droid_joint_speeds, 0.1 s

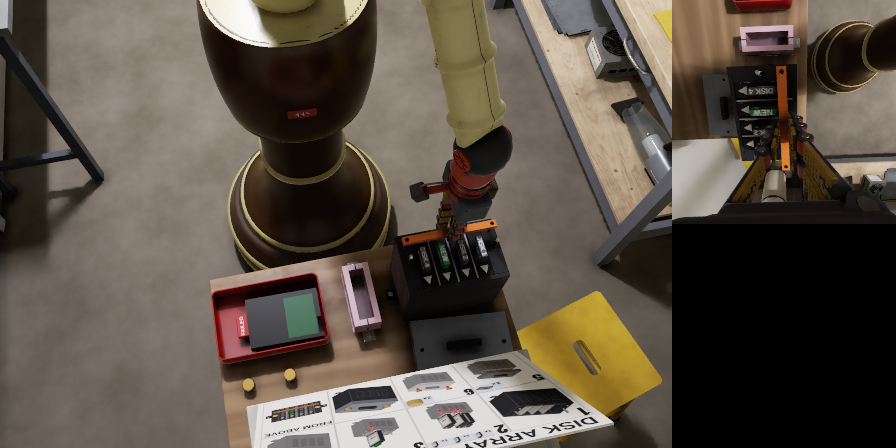R joints -26 22 39 89 -1 31 -67, 527 238 210, -1 -1 -100, -100 -5 1, 13. Torso joints 363. Base. Camera 978 -26 1260, -42 5 -90, 15 99 -2

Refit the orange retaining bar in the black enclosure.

[0.00, 0.02, 0.00, -0.01, 0.00, 0.00, 0.01, 1.00, 0.000, 0.000, 0.000, 0.00]
